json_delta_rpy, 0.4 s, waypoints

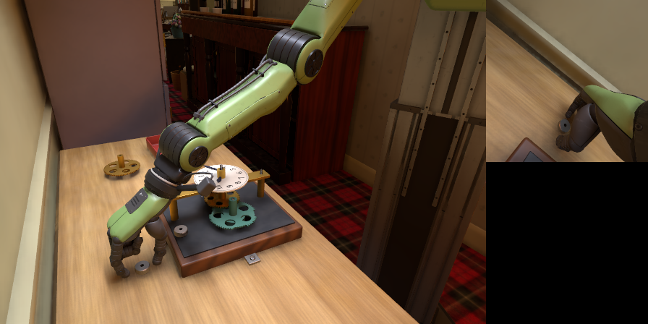R 652 -294 15, 0 0 -100, 95 -30 0, 24, tips 15 20 124, 15 74 125, 7 44 74, -10 40 66. Base. Camera 869 114 430, -69 -57 -44, -64 77 1

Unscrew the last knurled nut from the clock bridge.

{"arm": {"position": {"x": -79.0, "y": -28.6, "z": 93.2}, "rotation": {"roll": 10.6, "pitch": -3.1, "yaw": -25.5}, "grip": 0.23, "thumb": {"thumb_x": 0.0, "thumb_y": 1.4, "thumb_z": 0.0}, "index": {"index_x": 0.0, "index_y": -1.3, "index_z": 0.0}, "middle": {"middle_x": 0.0, "middle_y": 0.1, "middle_z": 0.2}, "ring": {"ring_x": 0.0, "ring_y": 0.0, "ring_z": 0.1}}, "base": {"forward": 0.1, "left": 0.0, "turn_left": 0.0}}
